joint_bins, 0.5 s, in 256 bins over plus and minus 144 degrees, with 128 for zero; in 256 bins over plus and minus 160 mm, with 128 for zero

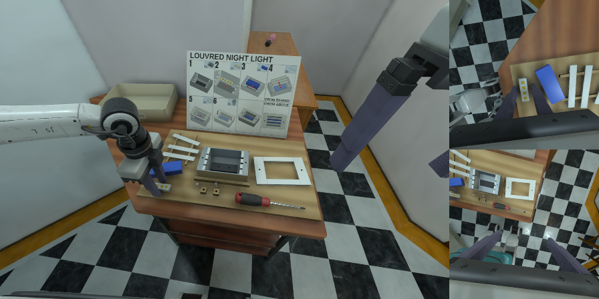R joints 143 53 -106 121 -49 98 -113, 305 -213 1113, 0 0 -100, 0 -100 0, 128. L joints 91 52 -104 115 -94 78 -32, 405 222 833, 0 -1 -100, 100 -8 0, 38. Torso joints 333. Base. Head 4 48. Camera 148 5 1300, 67 4 -74, 6 -100 0

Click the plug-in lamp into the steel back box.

128 128 128 128 128 128 128 255 129 128 128 128 129 129 128 0 128 128 128 128 128 128
